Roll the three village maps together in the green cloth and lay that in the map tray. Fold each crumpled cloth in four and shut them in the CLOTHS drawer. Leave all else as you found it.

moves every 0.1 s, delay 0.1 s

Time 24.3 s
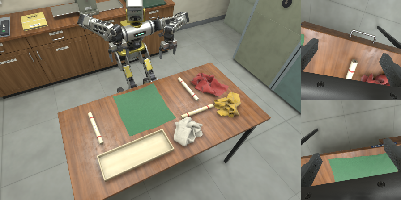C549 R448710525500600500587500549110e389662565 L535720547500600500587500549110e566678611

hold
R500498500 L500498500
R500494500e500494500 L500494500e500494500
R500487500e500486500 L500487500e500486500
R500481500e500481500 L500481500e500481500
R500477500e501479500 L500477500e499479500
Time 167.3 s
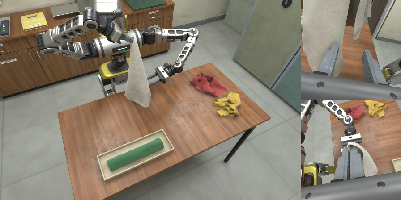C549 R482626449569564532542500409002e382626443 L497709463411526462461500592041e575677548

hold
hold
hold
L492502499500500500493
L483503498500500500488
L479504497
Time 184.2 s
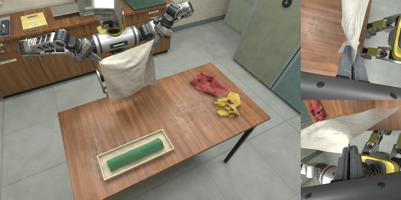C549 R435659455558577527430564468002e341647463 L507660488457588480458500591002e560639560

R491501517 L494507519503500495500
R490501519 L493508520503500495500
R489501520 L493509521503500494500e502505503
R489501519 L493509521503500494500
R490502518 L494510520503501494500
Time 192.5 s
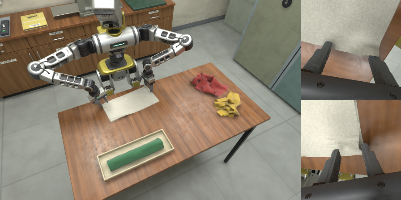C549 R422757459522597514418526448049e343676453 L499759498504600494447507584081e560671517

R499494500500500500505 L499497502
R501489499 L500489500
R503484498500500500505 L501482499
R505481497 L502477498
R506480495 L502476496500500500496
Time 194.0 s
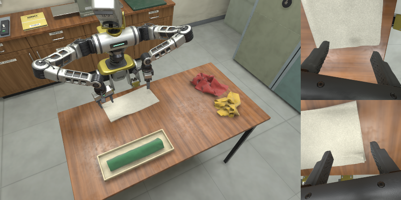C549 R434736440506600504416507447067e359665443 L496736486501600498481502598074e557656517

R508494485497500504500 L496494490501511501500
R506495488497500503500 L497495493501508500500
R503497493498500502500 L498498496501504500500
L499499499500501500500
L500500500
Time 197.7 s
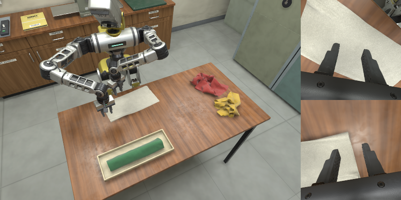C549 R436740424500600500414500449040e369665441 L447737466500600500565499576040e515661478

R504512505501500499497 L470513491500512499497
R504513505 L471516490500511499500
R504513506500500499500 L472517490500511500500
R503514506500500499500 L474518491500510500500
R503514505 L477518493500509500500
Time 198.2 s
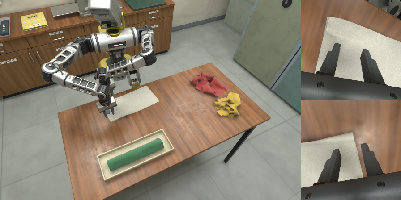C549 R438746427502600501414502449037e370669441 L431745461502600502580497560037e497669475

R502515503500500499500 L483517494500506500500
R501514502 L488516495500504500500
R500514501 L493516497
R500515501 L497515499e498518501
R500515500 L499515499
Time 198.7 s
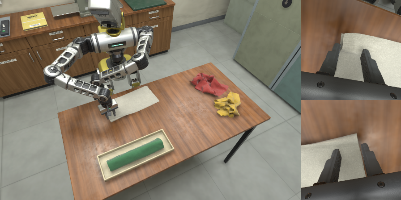C549 R439754429503600501414503449037e372673440 L422754458503600502586496551037e487676475

R500515500 L499515499
R500512500 L498512499
R500509500 L499509500e500509501
R500505500 L500505500
L501502500500500500497
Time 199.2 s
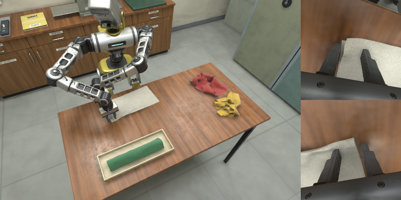C549 R439761429503600501414503449037e373676439 L422761458503600502586497551037e486683476

R500502500
L500502500
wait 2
R501502501501500500494 L501502500500500500497
R502502501501500500489e503498499 L502502501500500500491
R502502501 L502502501
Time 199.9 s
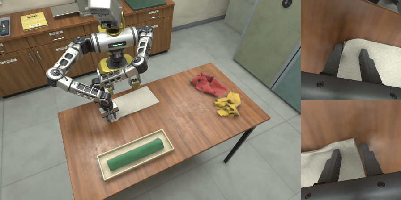C549 R439761429503600502414504449030e373676439 L422761458503600502586496551031e486684476

R501502501500500500494 L503502501500500500496
R502502501 L503502501
R502502502500500500495 L503502502500500500495
R502502502 L503502502
R502502502500500501494 L503502501500500500495
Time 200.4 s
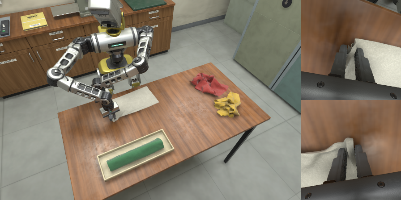C549 R441761429504600502414504449016e374676439 L423761459503600502586497551015e487684475

R502502502 L503502502
R502502501500500500496 L503502502500499500496
R503502501 L503502502
R503503501 L503502502500500500495
R503503501500500500495 L503502502501500500495
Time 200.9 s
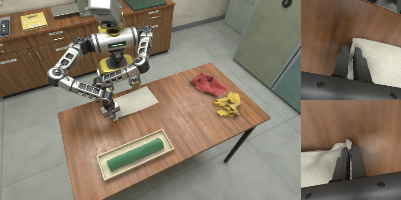C549 R442761430503600501414503449005e375676439 L424761459503600501586497551010e489683475

R502503502
R501503501 L502502501
hold
L501502501
hold
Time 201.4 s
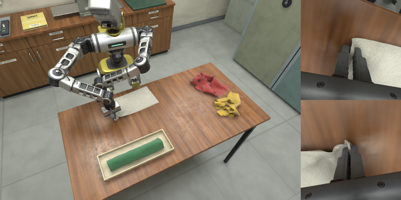C549 R442761430503600501414503449003e376676439 L425761460503600502586497551008e490683475

hold
R501496501 L501496502
R502489501 L502488502
R503482501 L503482501
R504479502 L504479502
R505477503 L505478503
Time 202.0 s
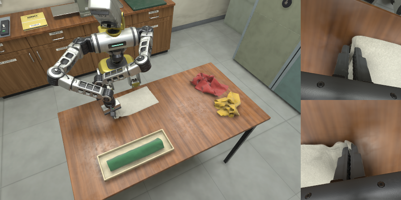C549 R443755431503600501414503449002e375674439 L426755460503600502586497551008e491680475

R506477504 L507477504
R509476505 L509477505500500500500
R510477506500500501500 L509478506
R506486504 L506486504
L502495501
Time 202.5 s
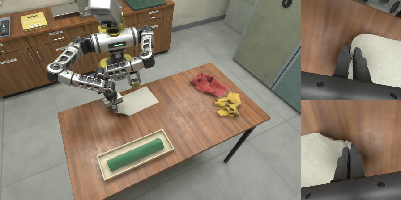C549 R447743433502600501414503449002e377668439 L430743463503600502586497551008e497673475

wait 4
R500500500
hold
hold
hold
R494510496 L494510497
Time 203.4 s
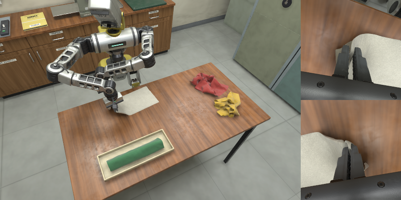C549 R448743434502600501414503449002e377667439 L430743463503600502586497551008e498672475

R489520493e492506501 L488520493
R487525493501500499500 L487524492
R488524493 L489523494
R492521496 L493520496
R497516498 L497516498
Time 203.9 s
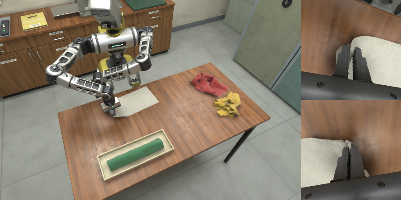C549 R442752431503600502414504449002e374671439 L425752460503600502586496551008e491678475

R500513499 L500513500
R500512500 L500511500
R499509500 L499509500
R499506500 L499506499500500500512
L497502498
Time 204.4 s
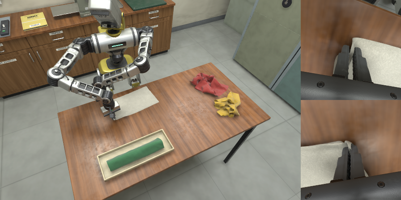C549 R442760430503600502414504449002e375675439 L424759459503600502586497551008e489682475

L495499497500500500521
L494498497
L495497497500500500509
L498494499
L500491500500500500509
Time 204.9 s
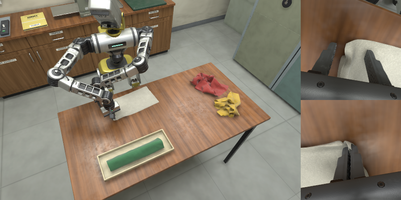C549 R441760430503600502414504449002e375676439 L422759458503600502586496551051e487683475

L502490501
L502490501
L501494501
hold
hold
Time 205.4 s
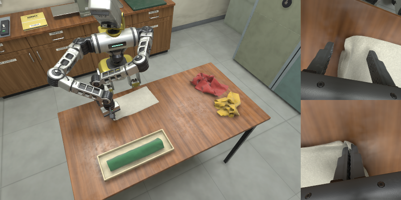C549 R442760430503600502414504449002e375676439 L422755458503600502586497551060e488680475

L507503499499500501489
L513506499499500502477
L514507499499500502500
L511508499
L506508499499500501500
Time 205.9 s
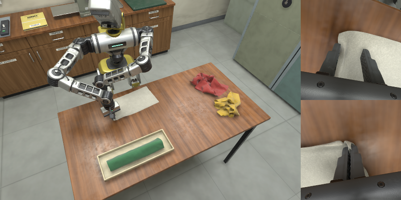C549 R442760430503600502414504449002e375676439 L427757458501600501586499551037e493681475

L502507500
L501507500
L500507500
L499506500
L500504500
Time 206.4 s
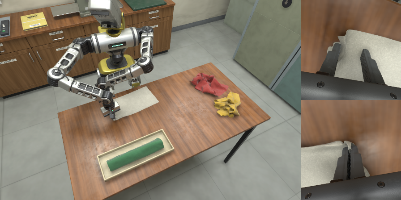C549 R442760430503600502414504449002e375676439 L428761458500600500586500551037e495683475

L500503500
hold
hold
L500503501500501500495
hold
L501503501501500500497
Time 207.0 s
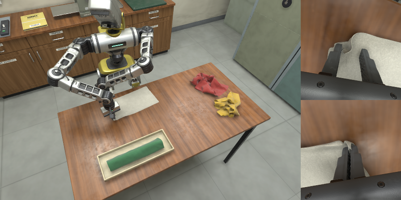C549 R442760430503600502414504449002e375676439 L428761458500600499586500551032e494683475

hold
L501503500500500500497
hold
L501503501500500500497
hold
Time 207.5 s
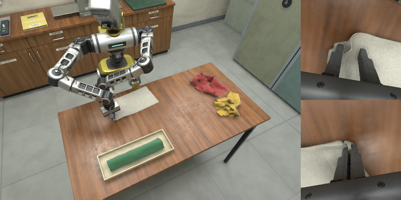C549 R442760430503600502414504449002e375676439 L428761458500600500586500551025e495683475

L501503500500500499496
hold
L501503501
hold
L501503500501500500494
L501503501
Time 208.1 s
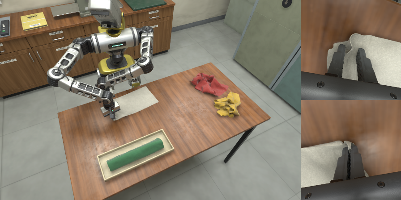C549 R442760430503600502414504449002e375676439 L428761458500600499586500551021e495683475

hold
hold
L502503501500500500494
hold
hold
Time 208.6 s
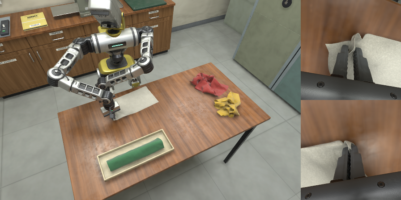C549 R441760430503600502414504449002e375676439 L429761458500600499586501551011e495683475

hold
L502503501501500500496
hold
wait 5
L502503501
hold
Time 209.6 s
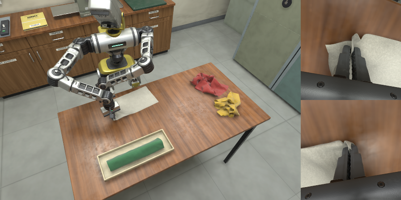C549 R441760430503600502414504449002e375676439 L429761458499600500586501551006e496683475

hold
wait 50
L500498500
L498493500500500499500
L496490500500500499495
L496490499
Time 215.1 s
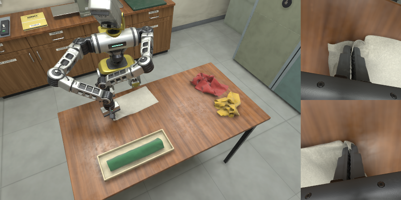C549 R442760430503600502414504449002e375676439 L429759458500600500586500551004e495682475

L496495498
L494500498
L494502498
L494502498500500501515
L496501498
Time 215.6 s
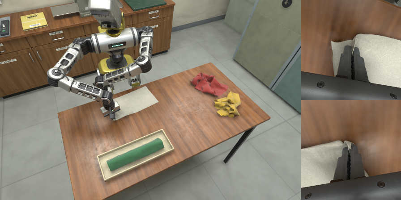C549 R441760430503600502414504449002e375675439 L426758457500600500586500551002e493681475

L497500499500500500522
L498499499
L498498499500500500515
L498494499
L498490500500500500515
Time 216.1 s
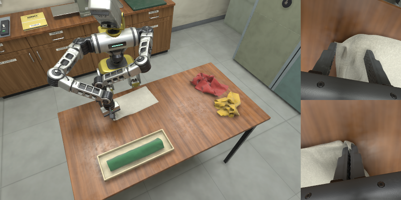C549 R442760430503600502414504449002e375676439 L424757457500600500586500551050e491682475

L498488501
L498489501
L499493500
L499498500
hold
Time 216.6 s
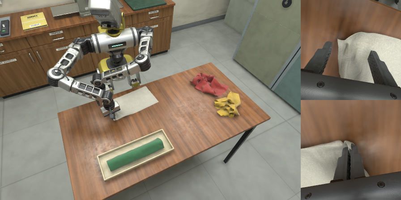C549 R442760430503600502414504449002e375676439 L423752457500600500586500551065e491679475

hold
L501506495500500499493
L502511491501500498485
L502514490
L502514491
L501511495500500499500
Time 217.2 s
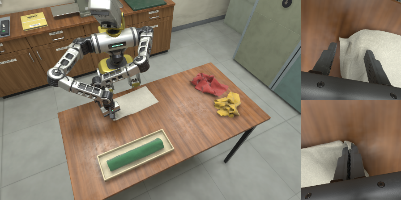C549 R441760430503600502414504449002e375676439 L424756454502600501586498551050e489681475

L500508498
L500507500
L500506500
L500505500
L500504500
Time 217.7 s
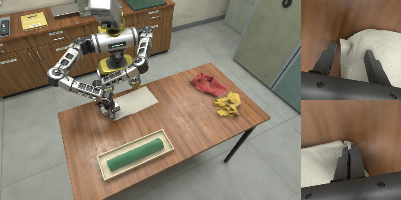C549 R442760430503600502414504449002e375676439 L424761452503600501586497551050e487684476

hold
hold
L501502501500500500494
L503502501500500500488
L504502502
L504502502501500499494
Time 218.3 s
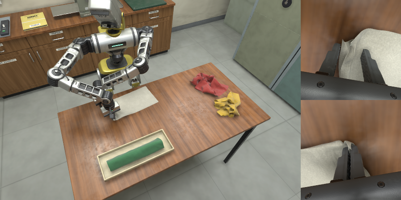C549 R442760430503600502414504449002e375676439 L425761453502600501586497551037e488684475

L504502502
L503502501500500499494
L504502502
L504502502501500499494
L504502502
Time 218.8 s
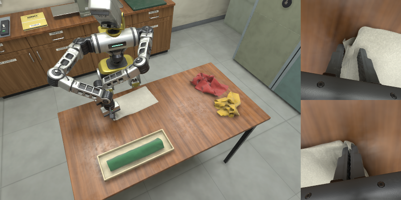C549 R441760430503600502414504449002e375676439 L426761454504600502586496551025e489684475

L503502502501500499494
L504502502
L504502502501500499500
hold
L502502500500500499500
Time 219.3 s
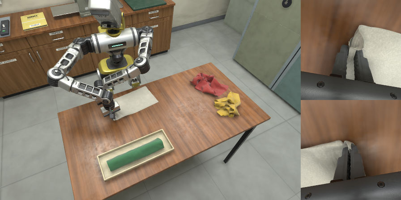C549 R441760430503600502414504449002e375676439 L428761455505600503586494551013e490684475

hold
hold
L502500500
L502499501500500499493
L502498501500500500493
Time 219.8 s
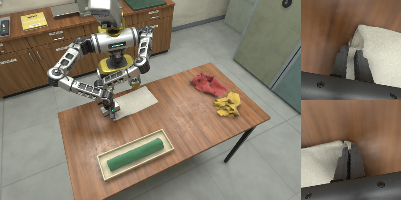C549 R442760430503600502414504449002e375676439 L428761455506600503586493551013e490684475

L502497501
L502498501500499500495
hold
L500500500
hold
hold
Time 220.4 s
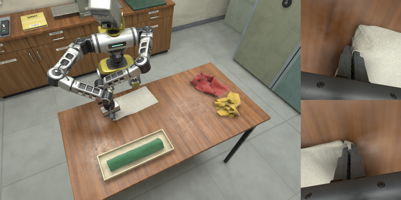C549 R442760430503600502414504449002e375676439 L429760455506600503586493551002e491683475

R501493500 L500493501
R502484501 L501485501500500501500
R503478502 L503480501499500501500
R504477502 L504478502499500501500
R505476503 L505477503500500501500
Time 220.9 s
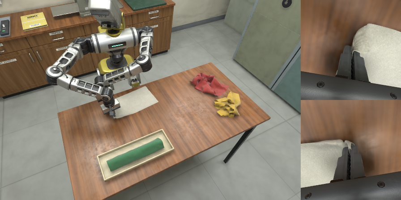C549 R443753431503600502414504449002e374673439 L430753456505600502586495551002e493680475

R507475504500500501500 L507477505
R511474506e507483500 L510475506
R514475508 L513475507
R516476509 L515477508500500500500
R517477510 L516478510
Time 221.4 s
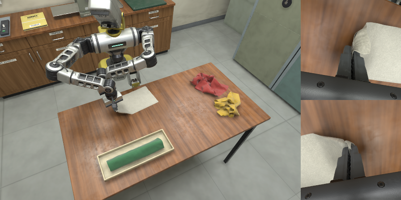C549 R448739434502600502414503449002e377665439 L435740459504600502586496551002e500671475

R521478512499500500500 L520479512500500500500
R526480514 L524481514
R530482517 L528483517500500501500
R531483518 L530484518
R528486516 L526487516e528487511
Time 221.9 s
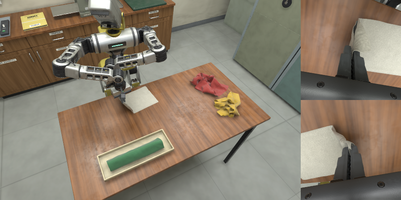C549 R462728442502600501414502449002e388659439 L448729466502600501586497551002e515664478

R522490512 L520490512
R512495506500500500500 L511495507
hold
hold
hold
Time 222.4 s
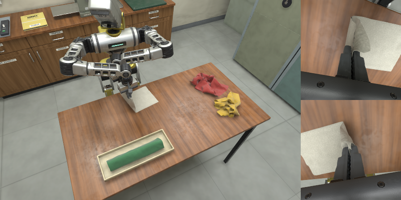C549 R470724446502600501414502449002e398657440 L455726471503600502586497551002e524660482

hold
R500500500
hold
hold
R510501506 L510501506
R521502512 L520502512
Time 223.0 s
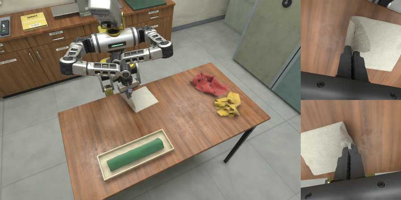C549 R470724446502600501414502449002e398657440 L455726471503600502586497551002e524660482

R530503516 L528503516
R532504517500500501500 L531503518500500501500
R532505518 L530504519
R531506517 L529506518
R528509515 L527509516500500500500
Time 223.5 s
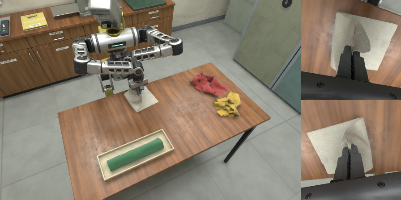C549 R486726455500600501414501449002e414659443 L471728480501600501586498551002e539661490

R525513514 L524512514
R524517513499500500500 L522516514
R522520512 L521519513500500500500
R520522511 L519521511e515509516
R518524510 L516523510
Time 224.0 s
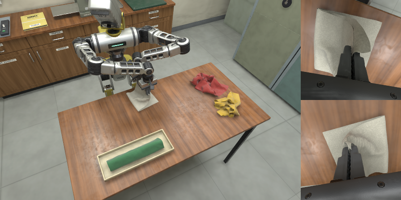C549 R500735463500600500414500449002e429664449 L484736488501600501586499551002e552666501

R515526509 L514525509
R513528507 L513527508
R511528505 L511527506499500501500
R508526504 L507525505
R505522503 L504521503
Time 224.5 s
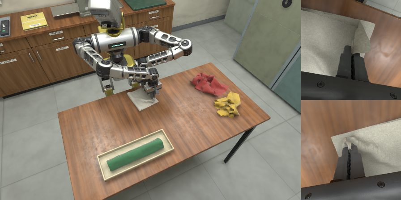C549 R507750467500600500414500449002e438674454 L491750492500600500586500551002e558674508

R503518501 L502517501
R501514500 L502514501
R501511500 L501511501
hold
R500502500500500501500
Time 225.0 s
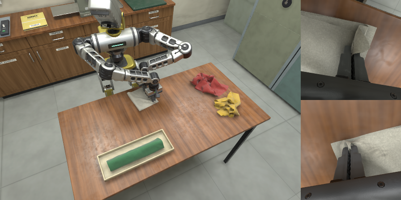C549 R509758468501600500414501449002e441680456 L492758493500600500586500551002e558680509

hold
L500501500
hold
R502500501500500499518 L502500501501500500518
R506499503501500497500 L506498504502500498500
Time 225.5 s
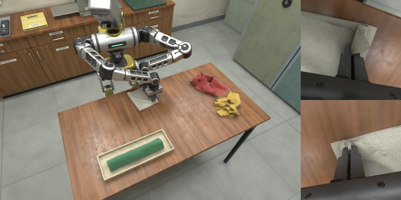C549 R509758468500600500414500449002e441680457 L492758493500600500586500551005e558680509

R509498505502500496530 L510497505502500496516
R511497506503500495500 L511497506502500496500
R512497507503500495515 L512498507502500497515
R510498506503500496500 L512498506501500497500
R509496506502500496505 L511496505501500498505e505491507
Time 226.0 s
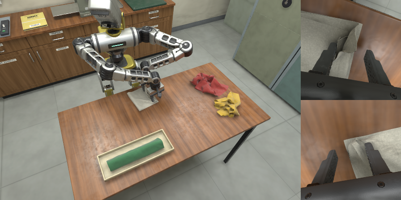C549 R514757471508600505414509449050e441681457 L498757496506600504586493551050e560678511

R507493504502500497500 L509493505501500498500e505491507
R505489503501500498505 L508489505501500498505e505493508
R503486502501500498500 L507486504
R500482498500499499505 L506483502500499500505
R496478492499498500500 L505480501500498500500
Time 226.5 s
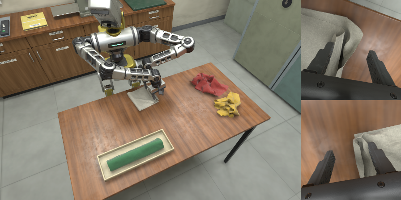C549 R517751472513599507415515450065e441679457 L502751499509599505585490551065e562674516

R490473486499497502505 L506475499500497500505
R485469479499496503500 L507471496499496501500
R482467474498495503505 L507470494499496501505
R481466472498495503500 L506471495499496501500
R483470474498496502505 L505474496499496501505e501485513
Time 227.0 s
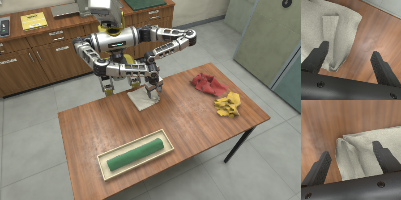C549 R510735462509599505418510443075e435669452 L506736497507600504582492556075e566667524

R486476480499497502500 L505479497500496500500
R491485487499498502500 L503486498
R497493494 L501495499500499500500
L501500499
hold
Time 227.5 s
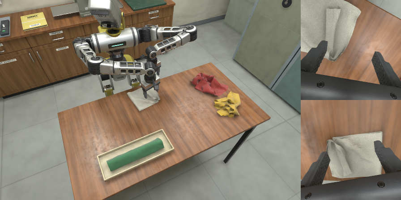C549 R505726454506600503421507440080e429664449 L507728496506600503579493560080e566662528

R500501500 L500500500
hold
hold
R500501500
hold
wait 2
